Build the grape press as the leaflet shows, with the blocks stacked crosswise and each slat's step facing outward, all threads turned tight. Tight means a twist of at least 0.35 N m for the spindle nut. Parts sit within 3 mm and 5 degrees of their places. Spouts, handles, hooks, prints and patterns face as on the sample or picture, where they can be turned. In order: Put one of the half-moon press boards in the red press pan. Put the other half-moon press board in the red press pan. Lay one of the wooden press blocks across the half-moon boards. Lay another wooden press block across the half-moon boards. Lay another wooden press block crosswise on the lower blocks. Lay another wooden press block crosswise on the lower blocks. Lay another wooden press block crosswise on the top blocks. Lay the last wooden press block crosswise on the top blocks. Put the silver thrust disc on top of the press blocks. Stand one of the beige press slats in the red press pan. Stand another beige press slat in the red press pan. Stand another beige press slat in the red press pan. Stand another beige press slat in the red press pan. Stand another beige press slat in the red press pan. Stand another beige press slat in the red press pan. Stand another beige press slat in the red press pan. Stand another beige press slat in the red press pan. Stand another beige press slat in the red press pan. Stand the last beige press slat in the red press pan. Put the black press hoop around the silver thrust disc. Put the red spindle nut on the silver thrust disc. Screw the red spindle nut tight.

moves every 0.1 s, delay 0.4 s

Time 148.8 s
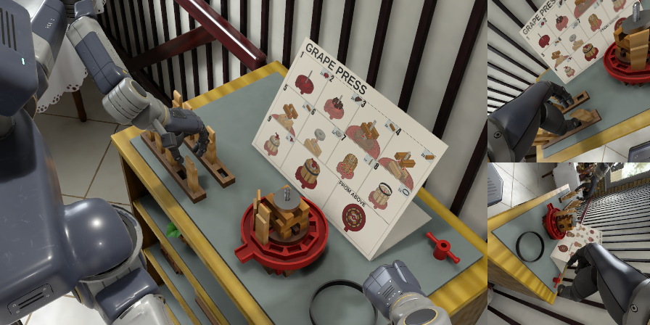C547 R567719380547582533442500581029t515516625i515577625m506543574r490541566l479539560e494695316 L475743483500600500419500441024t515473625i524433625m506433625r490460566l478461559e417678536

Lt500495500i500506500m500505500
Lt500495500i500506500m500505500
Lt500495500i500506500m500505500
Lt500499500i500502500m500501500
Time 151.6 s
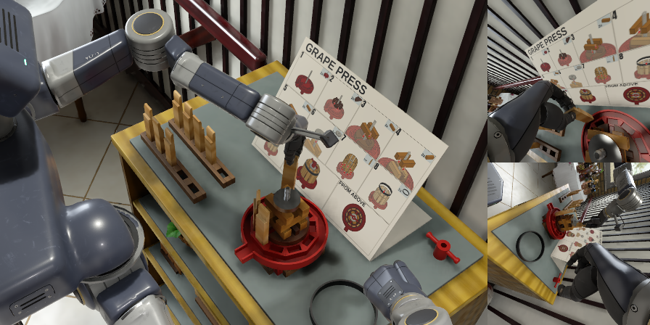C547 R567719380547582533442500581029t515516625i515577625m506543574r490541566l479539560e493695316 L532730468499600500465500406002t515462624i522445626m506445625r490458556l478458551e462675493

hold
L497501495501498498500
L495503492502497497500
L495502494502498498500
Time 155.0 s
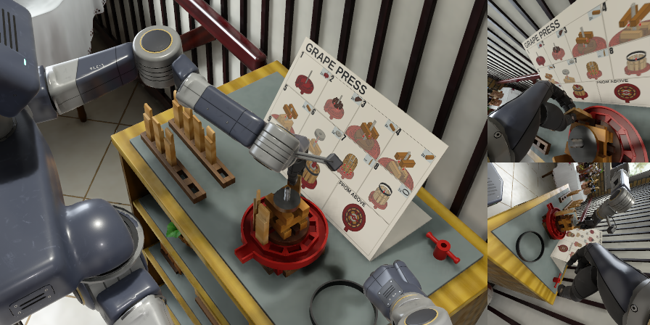C547 R567719380547582533442500581029t515516625i515577625m506543574r490541566l479539560e493695316 L531735463503600502468503405008t515465624i522443626m506442625r490457556l478458551e464678490

L464499535500512501500l500501502e470494549
L460502537499513501500i501499500l500500502e462496552
L460503536499514501500r500500502e457495548
L460504535499515501500r500500502l501500502e453496543
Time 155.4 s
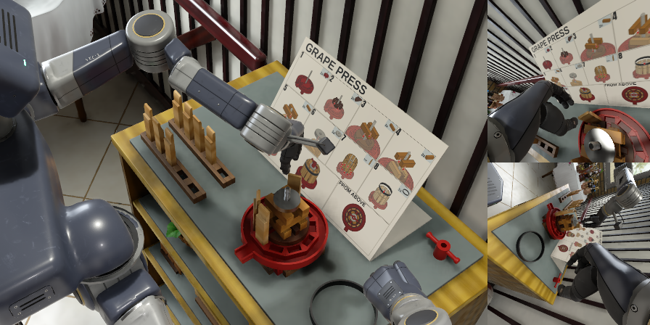C547 R567719380547582533442500581029t515516625i515577625m506543574r490541566l479539560e493695316 L525729471502600502462503407032t514476624i523430626m506430625r490459560l478460554e458673500

L460505535500515501500r500500502e448499540
L460505535500515501500r500500502l500500502e443501536
L460505535499515501500r500500502l500500502e437501531
L460505536499514501500e433502525
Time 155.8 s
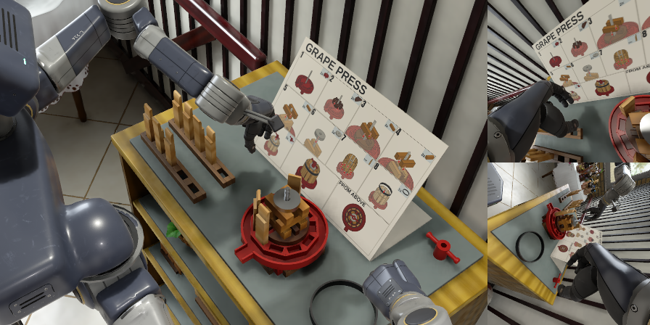C547 R567719380547582533442500581029t515516625i515577625m506543574r490541566l479539560e493695316 L509731487502600501444502417034t514478624i524429626m506429625r490460563l478460557e440671522

L461505535500513501500e434504517
L465506531500511501500e440506510
L471508527500509500500e446506505
L479510520500506500500
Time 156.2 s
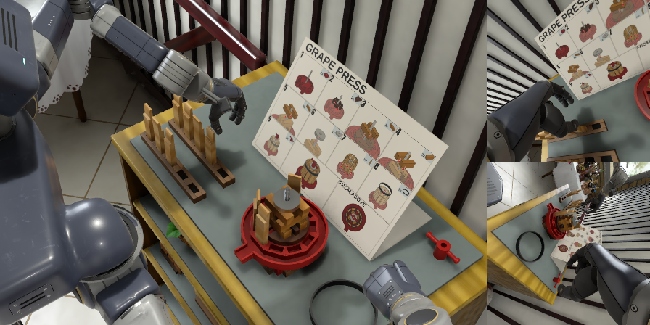C547 R567719380547582533442500581029t515516625i515577625m506543574r490541566l479539560e493695316 L492733502501600500427501432034t514478624i524429626m506429625r490460566l478460559e413671536

L486511512500503500500
L493507505
hold
hold
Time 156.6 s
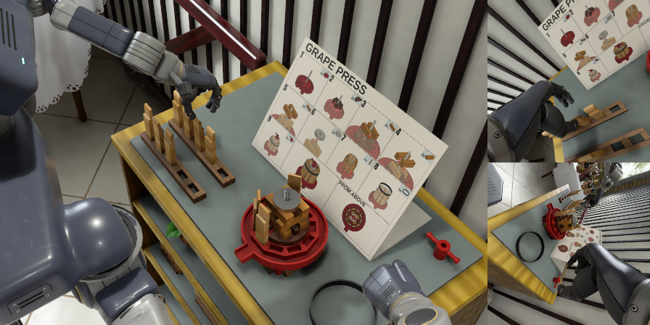C547 R567719380547582533442500581029t515516625i515577625m506543574r490541566l479539560e494695316 L480737514500600500418500443034t514478624i524429626m506429625r490460566l478460559e390674539

hold
hold
L499509501500502500500t501495500i500507500m500505500
L499517501500503500500
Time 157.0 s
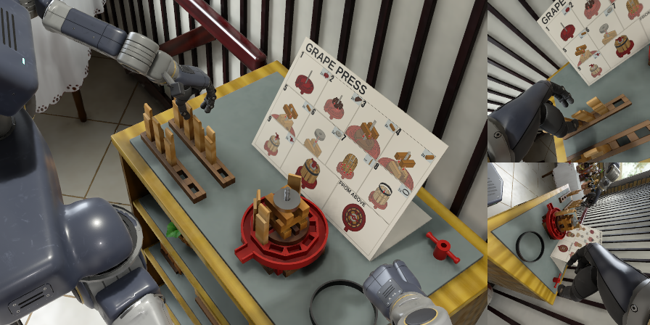C547 R567719380547582533442500581029t515516625i515577625m506543574r490541566l479539560e494695316 L478739515500600500417500444034t514478624i524429626m506429625r490460566l478460559e387675539

L499518500t500495500i500507499m500505500
L499514500500501500500t500496500i500507499m500505500e502506501
L499508500t500496500i500506500m500505500
Lt500496500m500505500
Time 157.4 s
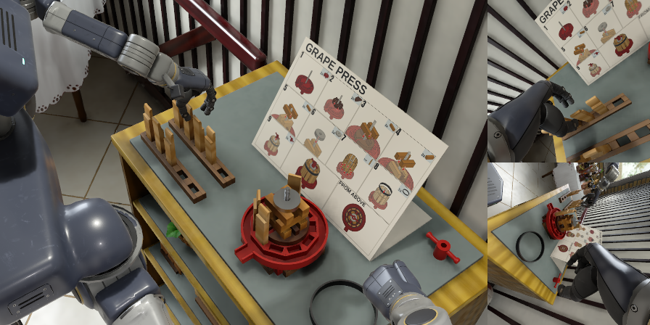C547 R567719380547582533442500581029t515516625i515577625m506543574r490541566l479539560e494695316 L478742515500600500416500446026t515474624i524434626m506432625r490460566l478460559e387678539

Lt500496500i500505500m500505500
Lt500496500i500506500m500505500
Lt500495500i500506500m500505500
Lt500495500i500506500m500505500
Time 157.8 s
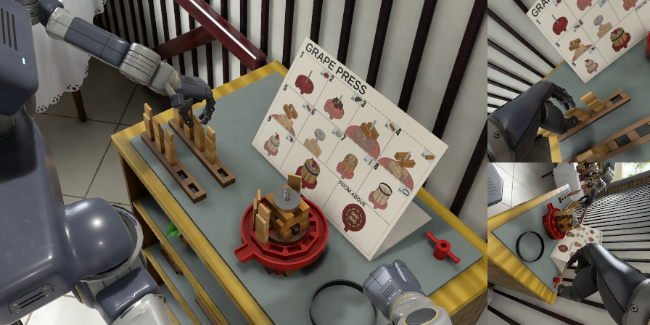C547 R567719380547582533442500581029t515516625i515577625m506543574r490541566l479539560e494695316 L478746515500600500415500447015t515470624i524441626m506438625r490460566l478460559e388679540

Lt500500499i500501500m500505500
Lt500498500i499503499m500501500
Lt501486496i498508497m499504498r500500499l501500499
L498499500t503473490i497510495m499509494r500500497l501500497
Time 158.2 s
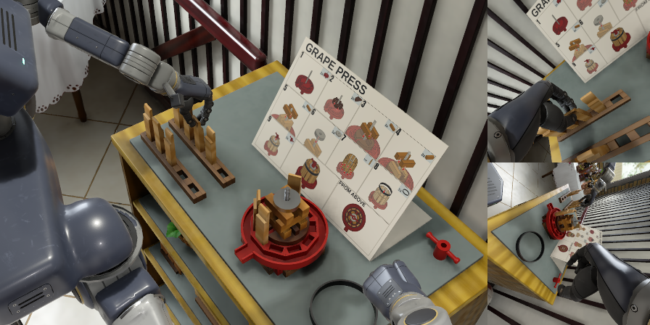C547 R567719380547582533442500581029t515516625i515577625m506543574r490541566l479539560e494695316 L478746515500600500416500446005t515466625i525446626m506445625r490460566l478460559e388679540

L498491500t504466485i496513494m499512493
L500482501i496513494m499510494r500500497l500500497
L507475505r500500497
L515473507t505469486i498514493l501499498
